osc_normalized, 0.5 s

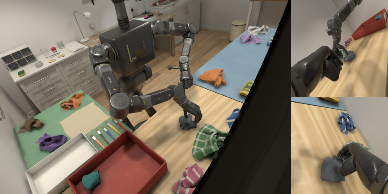R 447 8 848, -9 -6 -99, 85 51 -10, 37, tips 15 21 124, 21 73 125, 4 73 125, -12 74 122, -28 75 110. L 313 125 902, 37 -42 -83, -56 61 -56, 0, tips 21 -44 80, 17 -48 125, 6 -44 74, -10 -40 66, -22 -38 60. Base. Camera 843 -561 1619, -63 44 -64, 68 72 -17

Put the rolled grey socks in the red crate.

[-0.094, -0.049, 0.099, 0.149, -0.246, 0.000, -0.01, 0.002, -0.037, 0.000, 0.000, 0.028, 0.000, 0.000, 0.037, 0.000, 0.000, 0.036, 0.000, -0.001, 0.036, 0.000, -0.001, -0.002, 0.001, 0.000, 0.000, 0.000, 1.00, 0.000, 0.000, 0.000, 0.000, 0.000, 0.000, 0.000, 0.000, 0.000, 0.000, 0.000, 0.000, 0.000, 0.000, 0.000, 0.000, 0.000, 0.000]
